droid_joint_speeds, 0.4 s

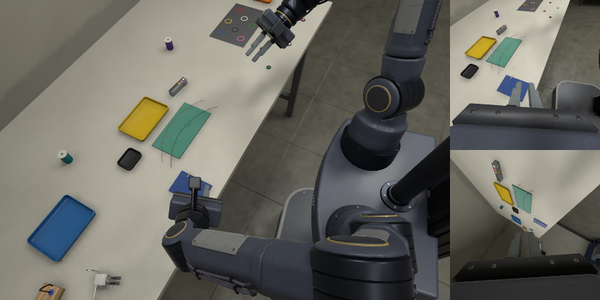R joints 42 11 13 111 51 57 17, 453 -254 994, 49 72 -49, -79 13 -60, 14. L joints 18 22 3 108 38 51 53, 465 170 932, 23 -72 -66, -97 -17 -16, 14. Torso joints 451. Camera 282 408 1619, 21 -46 -87, -95 -31 -6

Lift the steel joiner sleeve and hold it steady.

[-0.39, 0.18, 0.07, -0.21, -0.57, -0.37, 0.20, 0.87, -0.58, 0.24, -0.18, -0.24, -0.64, -0.20, 0.63, 0.87, 0.000]
